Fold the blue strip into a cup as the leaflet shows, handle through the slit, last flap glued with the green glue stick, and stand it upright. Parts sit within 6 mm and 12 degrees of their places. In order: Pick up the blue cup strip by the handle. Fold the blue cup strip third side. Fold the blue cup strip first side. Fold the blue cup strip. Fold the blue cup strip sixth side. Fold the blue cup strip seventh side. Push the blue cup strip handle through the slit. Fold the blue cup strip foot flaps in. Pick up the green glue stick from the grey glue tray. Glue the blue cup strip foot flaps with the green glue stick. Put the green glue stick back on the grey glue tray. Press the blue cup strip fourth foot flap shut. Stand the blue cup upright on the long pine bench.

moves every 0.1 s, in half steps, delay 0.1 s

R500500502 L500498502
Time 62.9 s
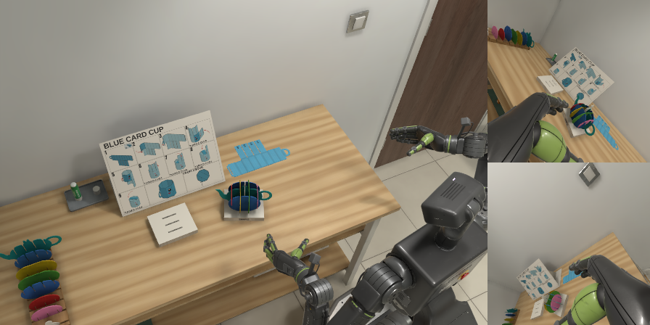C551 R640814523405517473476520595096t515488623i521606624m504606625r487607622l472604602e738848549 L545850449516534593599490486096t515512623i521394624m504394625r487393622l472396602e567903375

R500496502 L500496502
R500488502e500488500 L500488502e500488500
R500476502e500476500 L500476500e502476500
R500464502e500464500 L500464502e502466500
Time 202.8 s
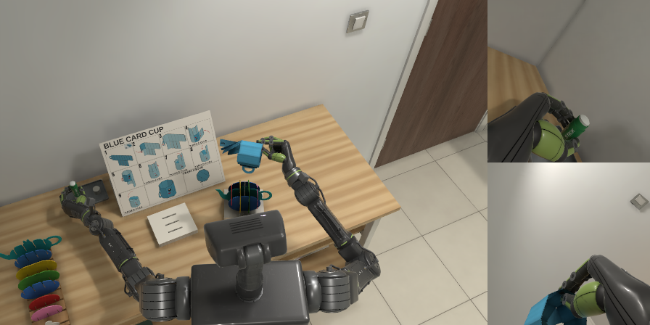C551 R523814518406493532532464587000t515540624i524549625m506551625r490543556l478542551e605863431 L355890521485521597599500515020t515471624i524436625m507435625r490458557l478459552e432874419

L514432470
L518426457
L523422448e468508436
L524420446e469504438
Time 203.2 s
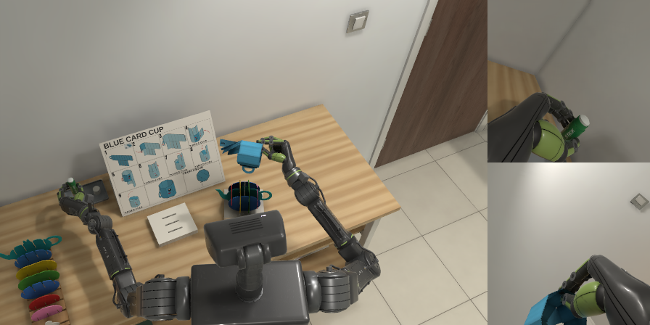C551 R522814517406493532532464587000t515540624i524549625m506551625r490543556l478542551e605863431 L358877515485521597599500515020t515471624i524436625m507435626r490458557l478459552e425877407

L524418446e474502447
L527422448e480500456
L534424455501502504500e485498466
L544428467499502510500e490500475
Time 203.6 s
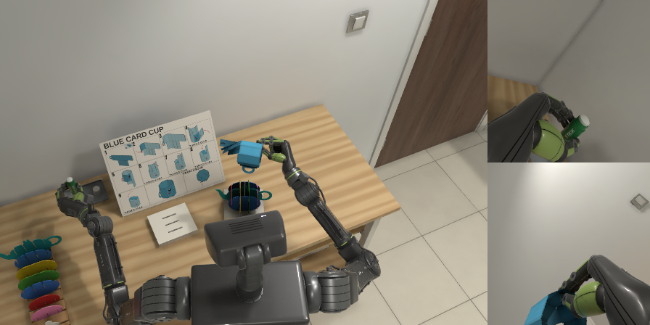C551 R522814517406493532532464587000t515540624i524549625m506551625r490543556l478542551e605863431 L363861503485521597599500515020t515471624i524436625m507435626r490458557l478459552e420878395

L556436482499506520500e496502484
L570444496497510533500e502502488
L582450508496512541500e505502493
R502498498 L590454519496514543500e506502501
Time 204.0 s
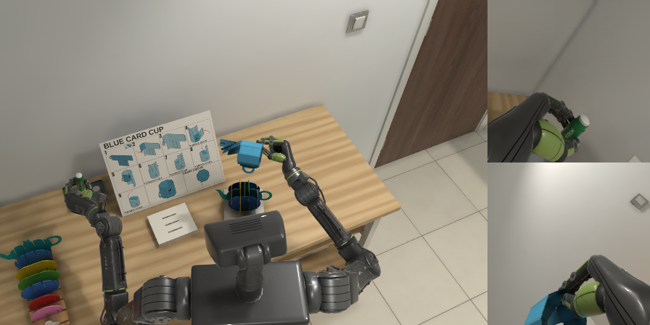C551 R522814517406493532532464587000t515540624i524549625m506551625r490543556l478542551e605863432 L376847499487521597598515510020t515471624i524436625m507435626r490458557l478459552e419878390

L594458523496514545500e505502509
L597458524496514545500e502500514
L597458524494516543500e496496517
L597458524494516543500e493492521
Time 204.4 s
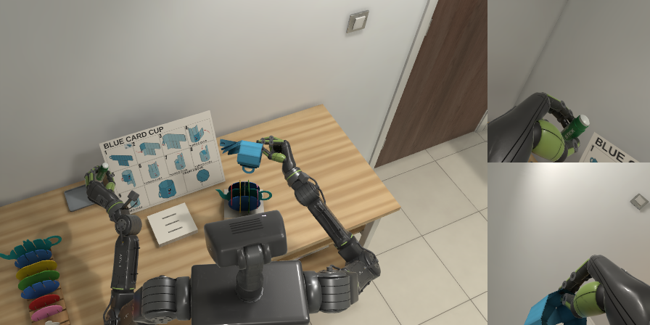C551 R522814518406493532532464587000t515540624i524549625m506551625r490543556l478542551e605863432 L396839504490521597589546499020t515471624i524436625m507435626r490458557l478459552e420878392

L598460524494514545500e492490525
L598462524496514545500e488488530
L598466524494516545500e487484532
L598470524494516545500e485480537
